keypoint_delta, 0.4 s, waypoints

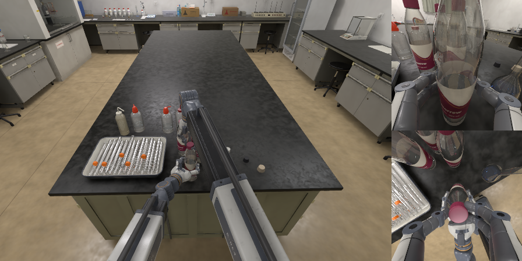R -28 614 638, 0 100 0, 88 1 -47, 24, tips 0 -19 144, 12 21 145, -12 22 145. L -24 741 636, 40 31 86, 91 0 -42, 53, tips 0 35 145, 12 -35 147, -12 -35 147. Camera 863, 0 64 77, 100 0 0

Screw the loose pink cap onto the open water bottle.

R500500500496501503503501497t500498500i500502500m500502500 L501499500484501508510501494t500477494i500519496m500518496
